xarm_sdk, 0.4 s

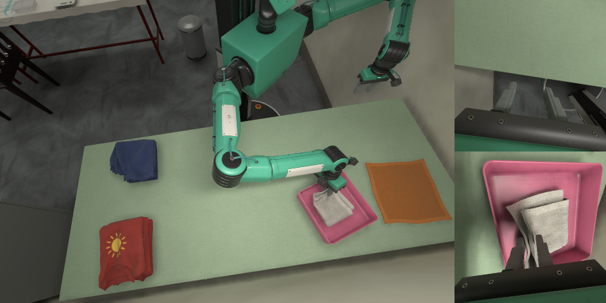R 647 -253 78, 36 -10 -93, 90 -24 37, 21. L 485 213 163, 0 0 -100, -62 -79 0, 49. Base. Camera 526 -647 947, -33 25 -91, 71 70 -6
right.set_servo_cartesian([646.6, -253.5, 78.3, 158.1, 0.2, 75.2])
right.set_gripper_position(160)
left.set_servo_cartesian([485.0, 213.0, 163.5, 180.0, 0.0, -38.1])
left.set_gripper_position(378)
base.move(0.0, 0.0, 0.0)

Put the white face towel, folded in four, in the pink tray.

right.set_servo_cartesian([637.7, -251.2, 112.7, 164.6, 0.0, 74.0])
right.set_gripper_position(209)
left.set_servo_cartesian([485.0, 212.9, 163.5, 180.0, 0.0, -38.1])
base.move(0.1, 0.1, 0.0)
